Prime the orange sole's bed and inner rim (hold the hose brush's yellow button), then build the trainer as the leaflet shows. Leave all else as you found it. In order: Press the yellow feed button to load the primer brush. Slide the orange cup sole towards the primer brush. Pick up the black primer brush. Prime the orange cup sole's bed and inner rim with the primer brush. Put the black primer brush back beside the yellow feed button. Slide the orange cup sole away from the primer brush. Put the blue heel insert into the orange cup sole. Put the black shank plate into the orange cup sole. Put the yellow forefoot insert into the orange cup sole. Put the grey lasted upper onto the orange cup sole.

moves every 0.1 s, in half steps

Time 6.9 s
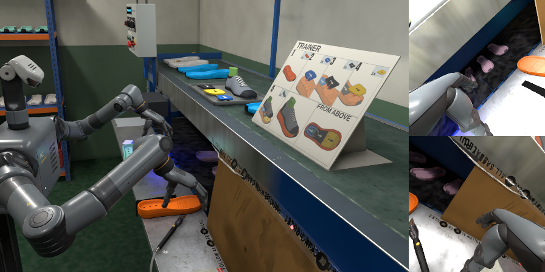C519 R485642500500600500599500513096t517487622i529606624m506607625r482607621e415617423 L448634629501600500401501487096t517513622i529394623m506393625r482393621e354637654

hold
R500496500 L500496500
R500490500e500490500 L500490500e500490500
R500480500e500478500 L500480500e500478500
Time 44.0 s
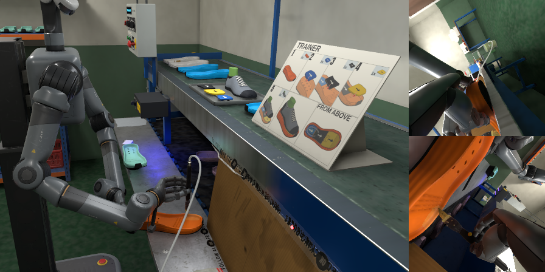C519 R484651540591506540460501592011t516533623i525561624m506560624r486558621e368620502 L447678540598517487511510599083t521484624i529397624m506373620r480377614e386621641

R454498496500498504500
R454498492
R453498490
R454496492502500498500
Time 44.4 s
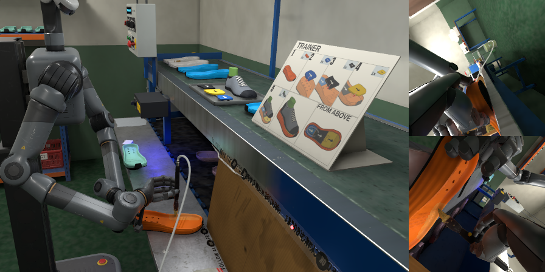C519 R474650539591507541459500591011t516533623i525561624m506560624r486558621e359616502 L447678540598517487511510599083t521484624i529397624m506373620r480377614e386621641

R454494494e459488516
R454496496502500496500e461486516
R456494500t506536482m500488494e464478502
R456496504500500496500e464472492
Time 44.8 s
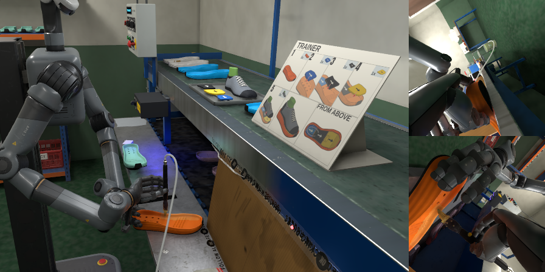C519 R464649538592505540460501592011t516533623i525561624m506560624r486558621e350612504 L447678540598517487511510599083t521484624i529397624m506373620r480377614e386621641

R454496508e464474498
R452496510e464478506
R455496512e466474500
R454498510502498502500e469468490
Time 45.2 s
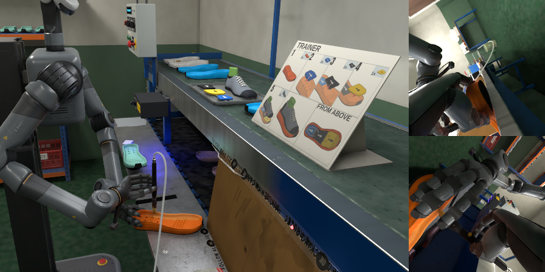C519 R454648540592504540460502592011t516533623i525561624m506560624r486558621e342606504 L447678540598517487511511599083t521484624i529397624m506373620r480377614e386621641

R456500506e472470491
R460500502500498504500
R466498500500500506500
R472498493498500508500t507536482
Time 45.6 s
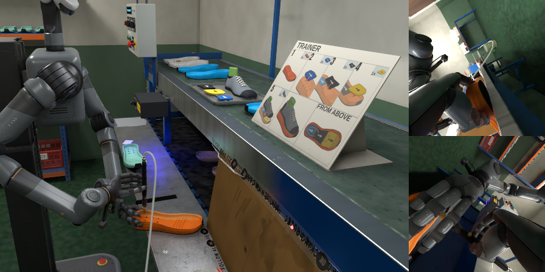C519 R445648540591507540460500591011t516533623i525561624m506560624r486558621e336600503 L447678540598517487512510599083t521484624i529397624m506373620r480377614e386621642

R475498487497498510500e482480501
R479498479495498510500e486482499
R485498475492498506500
R491498472492498504500
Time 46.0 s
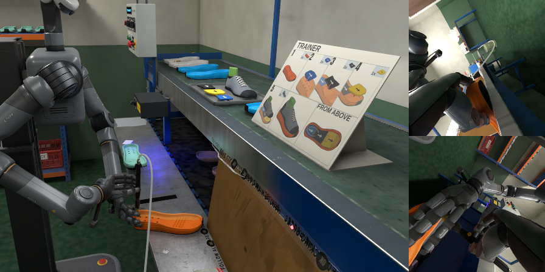C519 R441648536590514541459502591011t517532623i525561624m506559624r487557620e333596502 L447678540598517487512510599083t520484624i529397624m506373620r480377614e386621641

R495498472492500502500
R500498470492500500500
R505498472490500499500
R511498475490498497500
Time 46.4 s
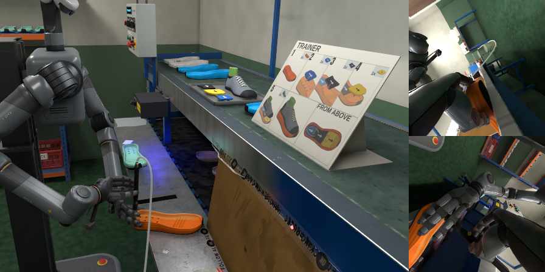C519 R441648530590516540459507591011t518532623i525562624m506559624r487555620e333594499 L447678540598517487512510599083t520484624i529397624m506373620r480377614e386621641

R513498481492498494500
R504500496498500498500
R490500509504502506500
R487500519508502506500t503536482i498477489r500497499
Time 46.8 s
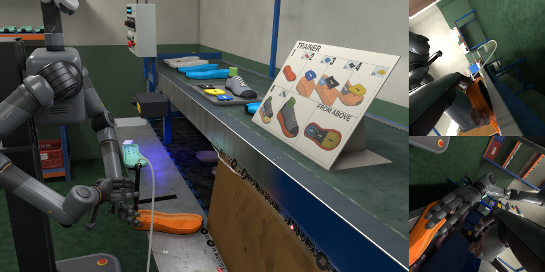C519 R441648529590517540458509591011t519533623i525562624m506559623r487555620e333594498 L447678540598517487512510599083t520484624i529397624m506373620r480377614e386621641

R491502524508500504500
R497502528508500502500
R502502530508500500500
R506502530508500498500
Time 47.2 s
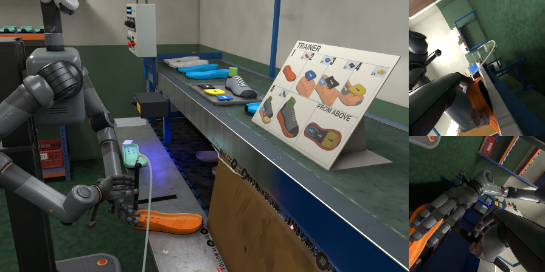C519 R440648534590515540459503591011t517532623i525561624m506559624r487556620e333595501 L447678540598517487512510599083t520484624i529397624m506373620r480377614e386621641

R509502526508500498500
R515502523508500496500
R519502519508500492500e516520503
R525502513506500492500i498479491m500490495r500493497e518520499
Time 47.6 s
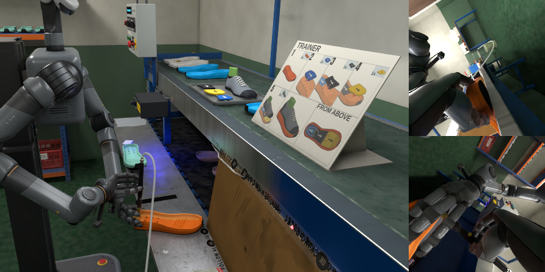C519 R443648539591509541459500591011t517532623i525560624m506559624r487557621e335599503 L447678540598517487512510599083t521484624i529397624m506373620r480377614e386621641

R528502509504500492500e520522499
R534502504502500494500
R538500500500500496500
R542500494500502496500e528528505
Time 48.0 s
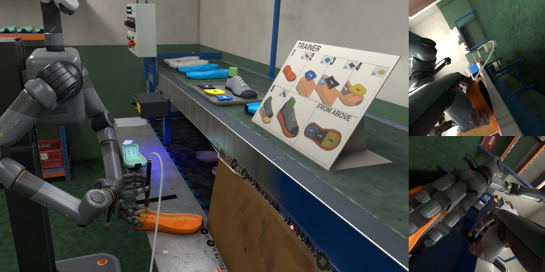C519 R450648540591504541459501591011t517532623i525561624m506559624r487557621e340604502 L447678540598517487512510599083t521484624i529397624m506373620r480377614e386621642

R540502492e528528507
R526500495
hold
R502500500500500498500
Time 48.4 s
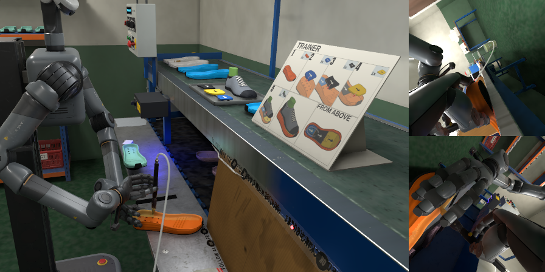C519 R456648539592504540460501592011t517532623i525561624m506559624r487556620e344607502 L447678540598517487512510599083t521484624i529397624m506373620r480377614e386621642

hold
hold
R482500505
R462498508502500502500
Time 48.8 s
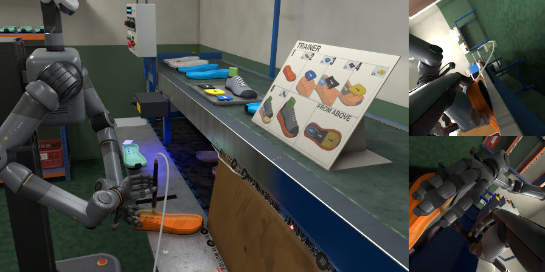C519 R455649539592503540460502592011t517532623i525561624m506559624r487557620e343607503 L447678540598517487512511599083t521484624i529397624m506373620r480377614e386621642

R454498508502500504500
R458498504500500506500
R464500498500498506500
R470498494498498506500
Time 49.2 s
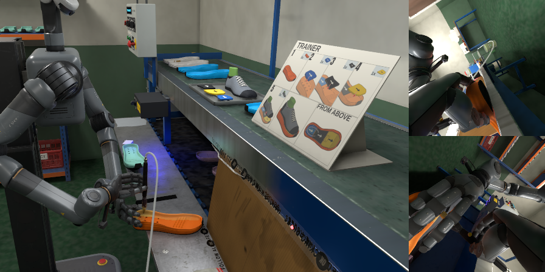C519 R446648540591506540460500591011t516532623i525560624m506559624r487557620e336601504 L447678540598517487512510599083t521484624i529397624m506373620r480377614e386621642

R473498489496498508500
R479498483495498510500
R485498479494500508500
R487498475492500506500t506537482r500495498
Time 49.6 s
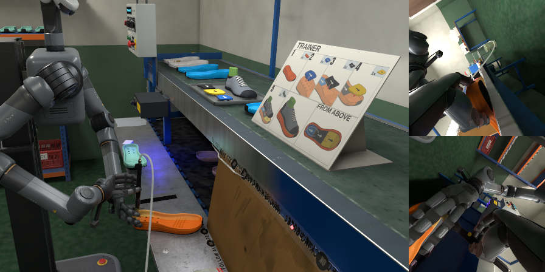C519 R441648537591513540459501591011t517532623i525561624m506559624r487556620e333597502 L447678540598517487512510599083t520484624i529397624m506373620r480377614e386621642

R493498472492498502500
R496498470492498500500
R502498470492500500500
R509498474492500498500
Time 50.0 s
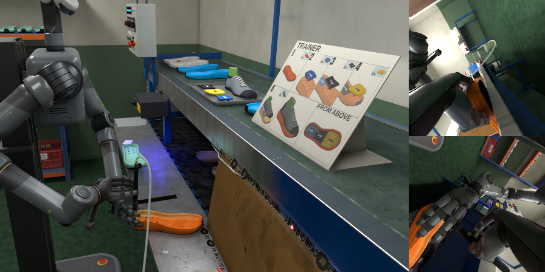C519 R440648531590516540458506591011t518532623i525561624m506559623r487556620e333594499 L447678540598517487512510599083t520484624i529397624m506373620r480377614e386621642

R515498479490500495500
R519498483490500493500
R523500487494500492500
R529502488496500492500
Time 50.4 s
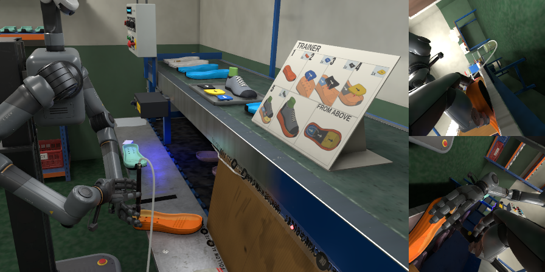C519 R444648527591514539459513590011t519533623i525562624m506559623r487554619e335595497 L447678540598517487512510599083t520484624i529397624m506373620r480377614e386621642

R538500492
R542500496498500498500
R546500498t503536483i498476489m500490496r500498499
R548502496
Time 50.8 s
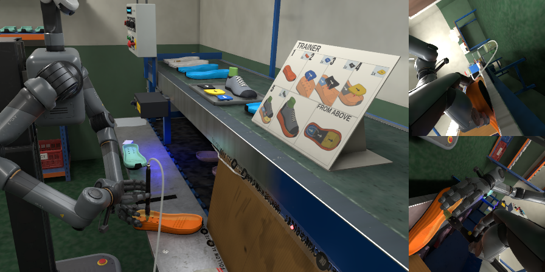C519 R453648526591513539459515590011t519533623i525562624m506559623r487554619e341600494 L447678540598517487512510599083t521484624i529397624m506373620r480377614e386621642

R548502494
R546502494
R546504492
R546506492
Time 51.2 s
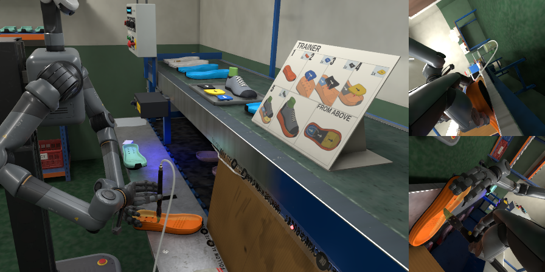C519 R463648524591513540459515590011t519533623i525562624m506559624r487555619e350604491 L447678540598517486512510599083t521484624i529397624m506373620r480377614e386621642

R546504492498500502500t502536482
R546504490
R545504488
R545504488
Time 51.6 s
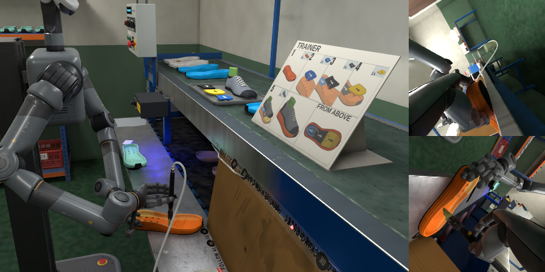C519 R473649522591514540458515590011t519533623i525562624m506559624r487555619e359608488 L447678540598517486512510599083t521484624i529397624m506373620r480377614e386621642

R544502490
R544502492500500498500
R544500494500500496500e538518504
R544500498498502496500
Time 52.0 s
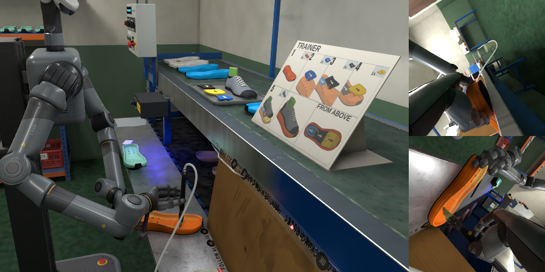C519 R482650521591512540458515590011t518533623i525562624m506559624r487555619e368611487 L447678540598517486512510599083t521484624i529397624m506373620r480377614e386621642

R542500502498502496500t502536483r500498500
R538500504500500496500 L500502502
R532500506500500494500
R528500509500500494500t501536483r500496499
